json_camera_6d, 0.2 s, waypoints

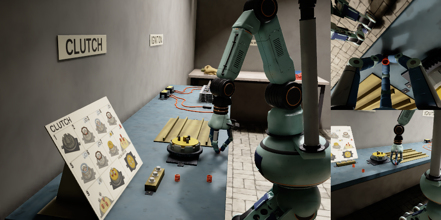R 217 157 1322, -2 97 24, -100 -1 -5, 12, tips 0 -15 146, 12 7 146, -11 6 146. Base. Camera 476, 3 -97 -24
{"arm": {"position": [0.217, 0.157, 1.322], "rotation": [0.045, 0.241, -0.969, -0.999, -0.011, -0.049], "gripper": 0.012, "thumb": [0.000, -0.015, 0.146], "index": [0.012, 0.007, 0.146], "middle": [-0.011, 0.006, 0.146]}, "base": [0.000, 0.000, 0.000]}

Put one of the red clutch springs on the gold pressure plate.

{"arm": {"position": [0.217, 0.157, 1.322], "rotation": [0.045, 0.241, -0.969, -0.999, -0.011, -0.049], "gripper": 0.000, "thumb": [0.000, -0.004, 0.140], "index": [-0.002, -0.001, 0.137], "middle": [0.004, -0.002, 0.137]}, "base": [0.000, 0.000, 0.000]}
